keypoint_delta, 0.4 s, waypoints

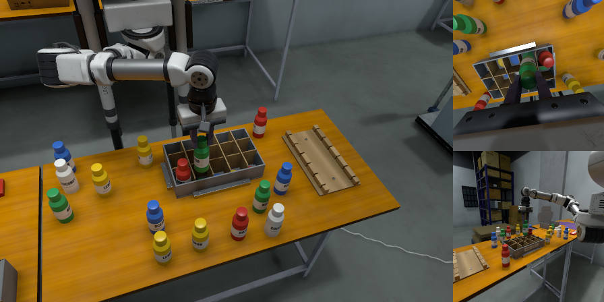R -26 637 616, 0 100 0, -94 0 -34, 28. Base. Camera 824, 5 73 68, 100 -6 0

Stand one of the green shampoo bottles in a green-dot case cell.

R500545500494500498506500502 B499500500
